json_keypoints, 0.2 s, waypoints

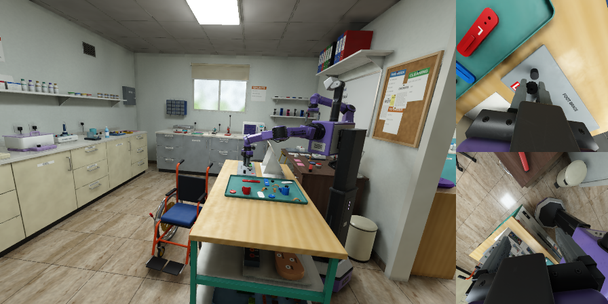R 361 -200 461, 0 0 -100, -94 -35 0, 94. L 427 526 89, 0 0 -100, 100 4 0, 23. Base. Camera -731 1505 523, 81 -55 -22, -55 -83 5
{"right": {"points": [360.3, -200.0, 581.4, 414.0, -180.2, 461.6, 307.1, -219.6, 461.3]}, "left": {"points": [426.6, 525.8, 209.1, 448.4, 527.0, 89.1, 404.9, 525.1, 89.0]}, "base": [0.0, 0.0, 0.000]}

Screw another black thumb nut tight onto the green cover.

{"right": {"points": [360.6, -200.5, 581.3, 414.3, -180.6, 461.4, 307.3, -220.0, 461.2]}, "left": {"points": [473.2, 460.1, 213.8, 483.1, 462.1, 93.8, 463.6, 457.6, 93.8]}}
